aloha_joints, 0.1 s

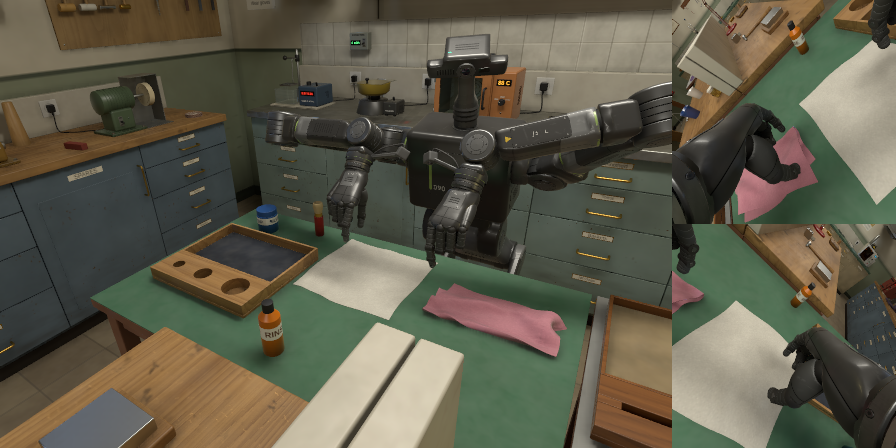R joints 119 45 -88 128 -106 86 -101, 447 -114 102, -1 0 -100, 100 8 -1, 38, tips 15 10 124, 15 83 125, 6 43 74, -10 40 66, -21 39 60. L joints -35 143 63 126 82 -65 83, 450 103 102, 0 0 -100, -99 12 0, 38, tips 15 -10 124, 15 -83 125, 7 -44 74, -10 -41 66, -22 -39 60. Torso joints 171. Base. Camera 1188 362 556, -73 -52 -45, -56 83 -5
[-0.612, 2.491, 1.101, 2.203, 1.431, -1.128, 1.454, 0.40, 0.015, -0.010, 0.124, 0.015, -0.083, 0.125, 0.007, -0.044, 0.074, -0.010, -0.041, 0.066, -0.022, -0.039, 0.060, 2.085, 0.777, -1.537, 2.229, -1.845, 1.509, -1.757, 0.40, 0.015, 0.010, 0.124, 0.015, 0.083, 0.125, 0.006, 0.043, 0.074, -0.010, 0.040, 0.066, -0.021, 0.039, 0.060, 0.171, 0.000, 0.000, 0.000]

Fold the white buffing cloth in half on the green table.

[-0.609, 2.473, 1.097, 2.212, 1.428, -1.126, 1.447, 0.39, 0.015, -0.011, 0.124, 0.016, -0.083, 0.125, 0.007, -0.044, 0.074, -0.010, -0.041, 0.066, -0.021, -0.039, 0.060, 2.088, 0.761, -1.536, 2.226, -1.842, 1.517, -1.746, 0.40, 0.015, 0.010, 0.124, 0.015, 0.083, 0.125, 0.006, 0.043, 0.074, -0.010, 0.040, 0.066, -0.021, 0.039, 0.059, 0.171, 0.008, -0.046, 0.000]
